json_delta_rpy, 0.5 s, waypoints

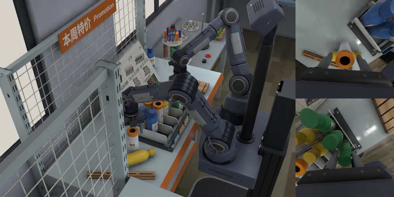R 367 -107 149, -1 -1 -100, -51 -86 1, 45. L 461 260 143, 0 0 -100, -75 -67 0, 78. Base. Camera -113 1234 1278, 35 -69 -64, -90 -43 -2

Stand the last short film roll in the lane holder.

{"right": {"position": {"x": 0.0, "y": -0.2, "z": 0.4}, "rotation": {"roll": 0.4, "pitch": -0.5, "yaw": 0.5}}, "left": {"position": {"x": 0.1, "y": -0.3, "z": -1.2}, "rotation": {"roll": 0.0, "pitch": -0.2, "yaw": -0.3}, "grip": 0.35}, "base": {"forward": -0.1, "left": 0.2, "turn_left": 0.0}}
